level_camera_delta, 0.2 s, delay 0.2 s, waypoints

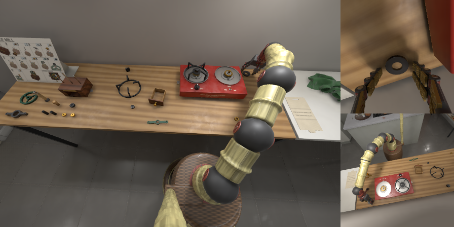R 629 710 766, 11 93 36, -91 -5 42, 77. Base. Camera 736, 0 88 47, 100 0 0

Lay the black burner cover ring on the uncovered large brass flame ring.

R500500500500500500473 B500500500
